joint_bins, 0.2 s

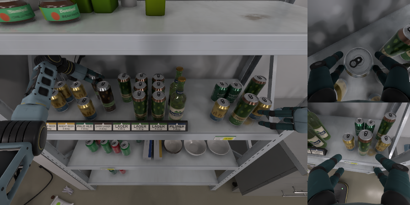R joints -7 35 44 137 60 -99 87, 417 -403 207, 70 9 -71, 14 -99 0, 75, tips 19 -46 131, 19 46 131, -19 46 131, -19 -45 131. L joints 62 23 -10 44 51 -74 46, 729 308 147, 56 -40 -72, -58 -82 0, 71, tips 19 44 131, 19 -43 131, -19 -44 132, -19 43 131. Torso joints 934. Base. Head 0 45. Camera 135 0 556, 70 0 -71, 0 -100 0

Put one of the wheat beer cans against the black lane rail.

128 128 128 128 128 128 128 172 128 128 128 128 128 128 128 128 128 128 128 128 117 134 135 153 133 122 136 176 128 127 129 128 130 128 128 131 128 128 126 128 128 128 128 128 128 128
